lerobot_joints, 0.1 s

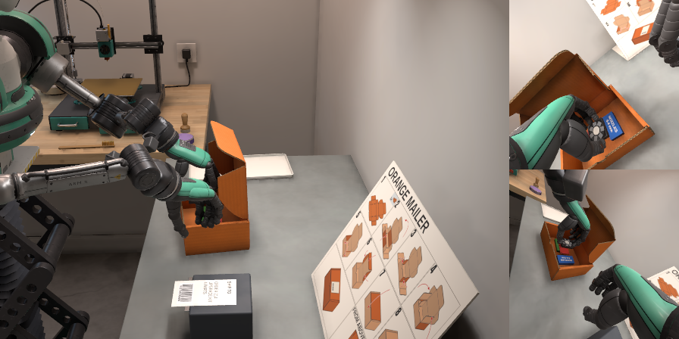R joints 42 80 -48 111 100 -44 -28, 463 -273 1000, 9 11 -99, 68 72 14, 30, tips 15 24 124, 21 69 126, 5 69 126, -13 70 121, -28 72 109. L joints 50 6 -63 97 9 -99 65, 470 -78 970, 3 3 -100, -100 -3 -3, 35, tips 15 -21 124, 21 -70 126, 4 -71 126, -13 -65 122, -28 -66 109. Torso joints 329. Base. Camera 511 -1272 1571, 7 91 -41, 100 -8 -1
{"right_j1.pos": 42.4, "right_j2.pos": 80.3, "right_j3.pos": -47.9, "right_j4.pos": 110.8, "right_j5.pos": 100.2, "right_j6.pos": -44.0, "right_j7.pos": -28.2, "right_grip.pos": 31, "right_thumb_x.pos": 15.5, "right_thumb_y.pos": 24.1, "right_thumb_z.pos": 124.1, "right_index_x.pos": 21.1, "right_index_y.pos": 69.1, "right_index_z.pos": 125.6, "right_middle_x.pos": 4.5, "right_middle_y.pos": 69.3, "right_middle_z.pos": 125.8, "right_ring_x.pos": -12.6, "right_ring_y.pos": 70.4, "right_ring_z.pos": 121.3, "right_little_x.pos": -27.7, "right_little_y.pos": 71.9, "right_little_z.pos": 109.3, "left_j1.pos": 50.2, "left_j2.pos": 5.5, "left_j3.pos": -63.2, "left_j4.pos": 97.5, "left_j5.pos": 9.4, "left_j6.pos": -98.6, "left_j7.pos": 64.6, "left_grip.pos": 37, "left_thumb_x.pos": 15.1, "left_thumb_y.pos": -20.7, "left_thumb_z.pos": 124.2, "left_index_x.pos": 21.0, "left_index_y.pos": -70.4, "left_index_z.pos": 125.6, "left_middle_x.pos": 3.7, "left_middle_y.pos": -71.4, "left_middle_z.pos": 125.6, "left_ring_x.pos": -12.8, "left_ring_y.pos": -64.6, "left_ring_z.pos": 121.9, "left_little_x.pos": -27.6, "left_little_y.pos": -66.4, "left_little_z.pos": 109.4, "t1.pos": 329.1, "forward.pos": 0.0, "left.pos": 0.0, "turn_left.pos": 0.0}

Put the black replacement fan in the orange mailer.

{"right_j1.pos": 42.4, "right_j2.pos": 80.5, "right_j3.pos": -47.8, "right_j4.pos": 110.9, "right_j5.pos": 100.4, "right_j6.pos": -43.9, "right_j7.pos": -28.2, "right_grip.pos": 32, "right_thumb_x.pos": 15.5, "right_thumb_y.pos": 24.2, "right_thumb_z.pos": 123.7, "right_index_x.pos": 21.5, "right_index_y.pos": 69.3, "right_index_z.pos": 124.9, "right_middle_x.pos": 4.5, "right_middle_y.pos": 69.4, "right_middle_z.pos": 125.8, "right_ring_x.pos": -12.6, "right_ring_y.pos": 70.4, "right_ring_z.pos": 121.2, "right_little_x.pos": -28.4, "right_little_y.pos": 71.9, "right_little_z.pos": 109.7, "left_j1.pos": 49.4, "left_j2.pos": 4.3, "left_j3.pos": -63.9, "left_j4.pos": 88.7, "left_j5.pos": 8.1, "left_j6.pos": -89.8, "left_j7.pos": 64.2, "left_grip.pos": 21, "left_thumb_x.pos": 16.0, "left_thumb_y.pos": -36.3, "left_thumb_z.pos": 121.3, "left_index_x.pos": 20.7, "left_index_y.pos": -60.6, "left_index_z.pos": 123.5, "left_middle_x.pos": 3.8, "left_middle_y.pos": -65.8, "left_middle_z.pos": 124.2, "left_ring_x.pos": -12.8, "left_ring_y.pos": -64.5, "left_ring_z.pos": 122.0, "left_little_x.pos": -27.6, "left_little_y.pos": -66.2, "left_little_z.pos": 109.4, "t1.pos": 329.1, "forward.pos": 0.2, "left.pos": 0.1, "turn_left.pos": 0.0}
